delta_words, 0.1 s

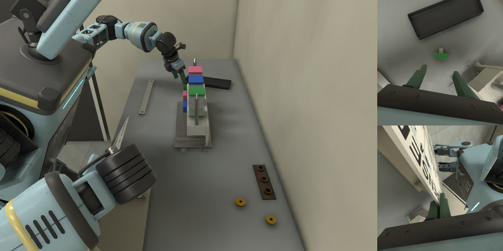R -180 443 390, -41 71 57, -87 -50 -1, 3. L -44 597 1174, 27 94 20, 59 0 -80, 64. Base. Camera 690, 0 60 80, 100 0 0

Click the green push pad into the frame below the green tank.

R right 0 close 3 L right 25 down 14 away 18 ccw 6 tipright 1 B500500500
